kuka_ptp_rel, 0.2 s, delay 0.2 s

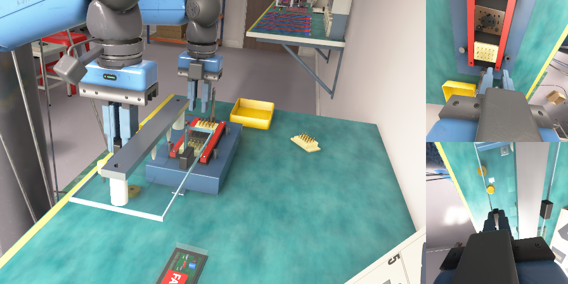R joints 7 -16 127 0 -111 -99, 322 -247 162, 0 0 -100, 100 3 0, 11. L joints -20 -15 112 0 -97 -68, 328 124 87, 0 0 -100, -100 -3 0, 21. Torso joints 822. Base. Camera 565 -693 425, -21 87 -45, 96 26 6

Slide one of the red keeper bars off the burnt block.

R: GRIP(0.0)
L: PTP_REL {A1 -0.01, A2 0.00, A3 -0.73, A4 0.00, A5 0.73, A6 0.01}
